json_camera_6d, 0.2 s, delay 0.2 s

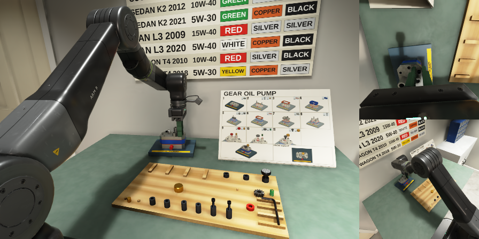R 4 60 916, 5 96 28, -17 28 -94, 14. Base. Camera 410, -5 -96 -28
{"arm": {"position": [0.004, 0.060, 0.916], "rotation": [0.983, -0.003, -0.181, -0.173, 0.284, -0.943], "gripper": 0.014}, "base": [0.000, 0.000, 0.000]}

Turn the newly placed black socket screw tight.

{"arm": {"position": [0.003, 0.059, 0.920], "rotation": [0.891, -0.173, 0.420, 0.451, 0.226, -0.864], "gripper": 0.014}, "base": [0.000, 0.000, 0.000]}
